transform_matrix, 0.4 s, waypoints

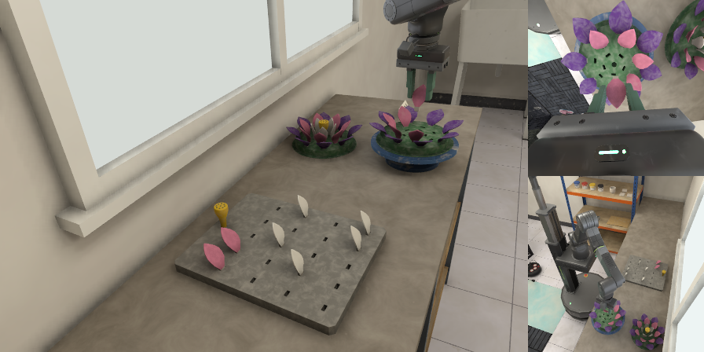R 471 -476 182, -2 -9 -100, 99 -17 0, 35. Base. Camera 302 566 547, 46 -73 -50, -87 -49 -8
matrix: 0.164 0.986 -0.016 0.471 0.982 -0.165 -0.094 -0.476 -0.095 -0.001 -0.995 0.182; gripper: 0.035
base: 0.000 0.000 0.000

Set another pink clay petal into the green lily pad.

matrix: 0.223 0.974 -0.029 0.458 0.969 -0.225 -0.102 -0.519 -0.106 -0.005 -0.994 0.138; gripper: 0.029
